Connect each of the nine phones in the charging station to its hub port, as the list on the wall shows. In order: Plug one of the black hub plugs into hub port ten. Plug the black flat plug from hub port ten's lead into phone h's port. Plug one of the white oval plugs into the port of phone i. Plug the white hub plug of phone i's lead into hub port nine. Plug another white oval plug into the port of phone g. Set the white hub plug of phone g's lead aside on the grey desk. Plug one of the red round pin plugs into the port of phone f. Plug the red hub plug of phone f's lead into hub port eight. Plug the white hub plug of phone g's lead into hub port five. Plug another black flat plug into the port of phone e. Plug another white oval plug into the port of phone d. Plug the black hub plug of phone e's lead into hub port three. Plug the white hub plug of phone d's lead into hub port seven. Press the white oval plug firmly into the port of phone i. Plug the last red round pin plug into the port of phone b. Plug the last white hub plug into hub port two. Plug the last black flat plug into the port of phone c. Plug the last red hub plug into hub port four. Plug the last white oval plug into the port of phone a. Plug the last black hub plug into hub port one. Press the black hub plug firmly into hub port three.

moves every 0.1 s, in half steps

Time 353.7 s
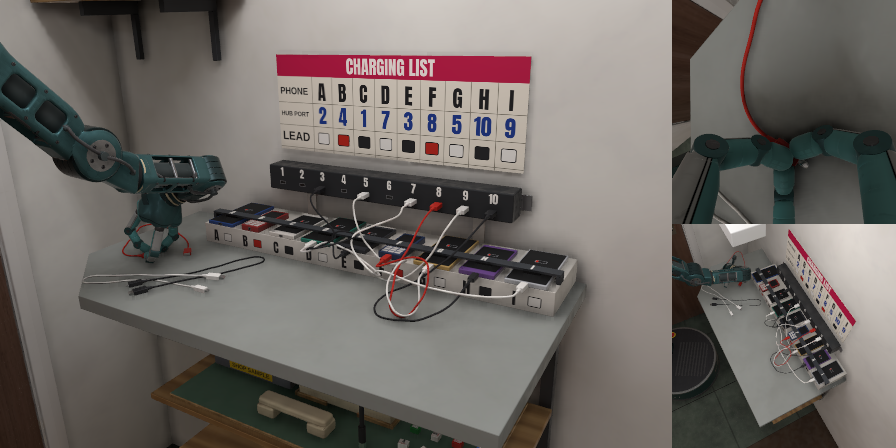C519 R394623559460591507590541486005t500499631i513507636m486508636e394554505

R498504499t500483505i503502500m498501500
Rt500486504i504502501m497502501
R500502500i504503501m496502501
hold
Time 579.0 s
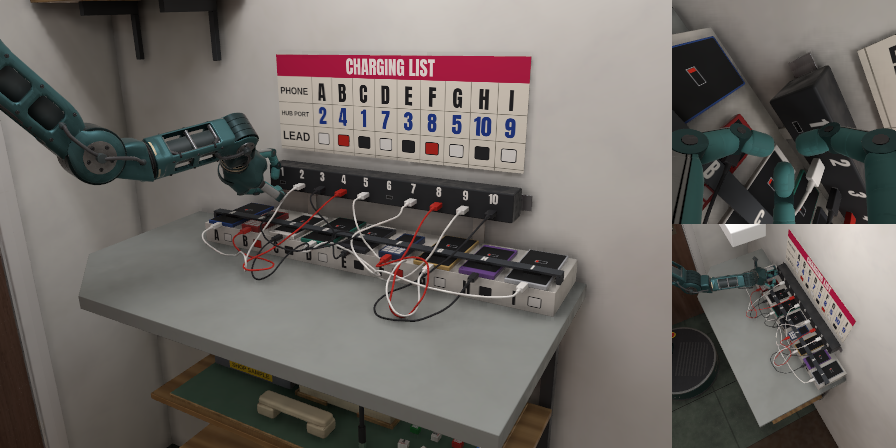C519 R464592579546552572587457475022t500481637i517510637m483510636e400552493

Rt500505500i496497500m504498500
hold
Ri496497500m504498500
Rt500504500i495497500m504497500
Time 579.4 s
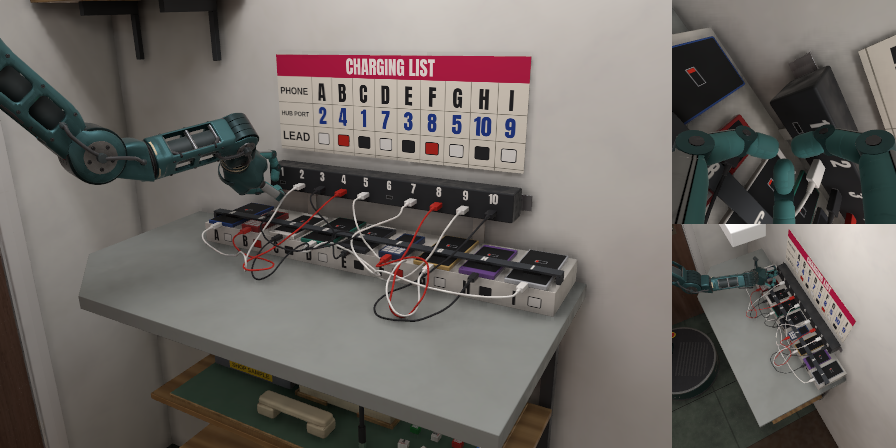C519 R464592579546553572587457475013t500486637i514508637m487508636e400552493

Rt500504500m504498500
Rt500504500i495497500m504497500
R500502500t500505500i495497500m504497500
Rt500505500i495497500m504497500
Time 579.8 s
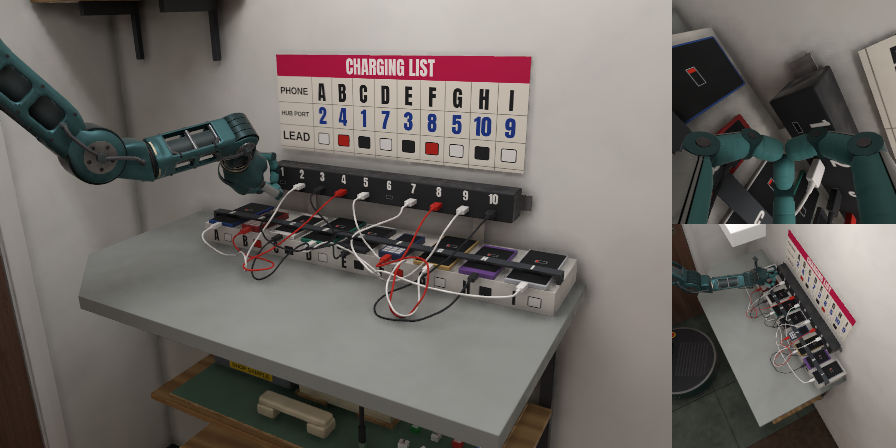C519 R464592579546553572587457475003t500491637i508505637m491505637e400552493

Rt500505500i495497500m504497500
Rt500502499i497498498m502499499
Rt500504497i495497496m504497497
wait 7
R501496503
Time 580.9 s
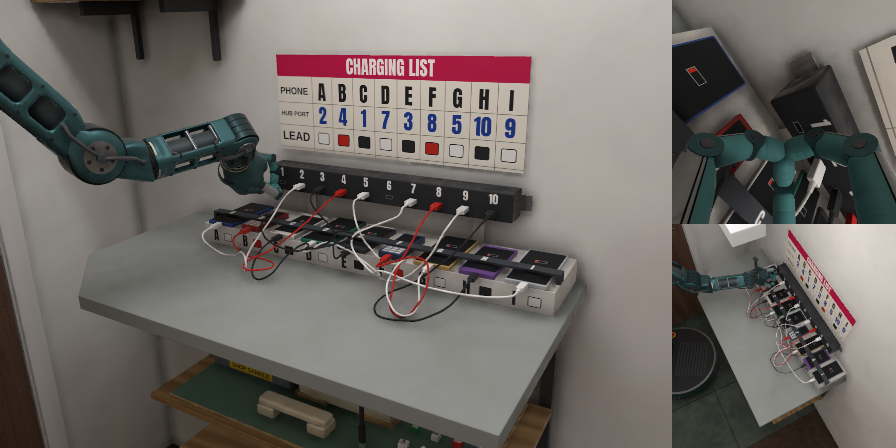C519 R464592579546553572587457475000t500492638i507504638m493504637e400552493

R502494505
R504496506
R505500504
R503500503
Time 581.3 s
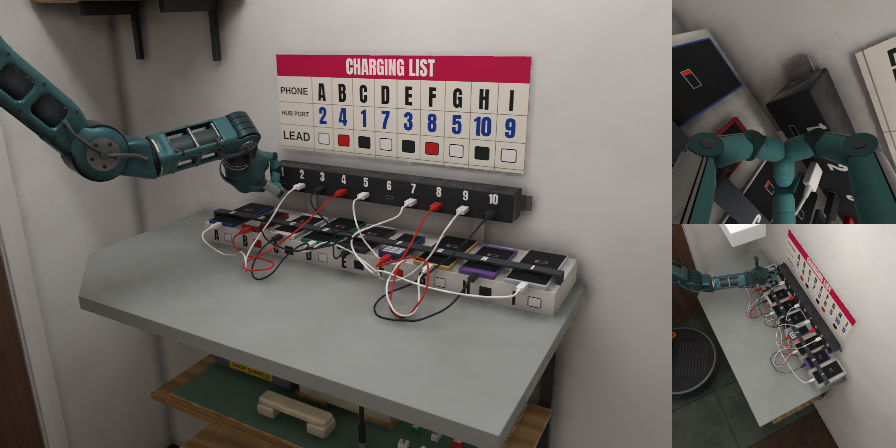C519 R465592580546553572587457475000t500492638i507504638m493504637e401551494

R503498503
R502498505
R502500505
R502500505
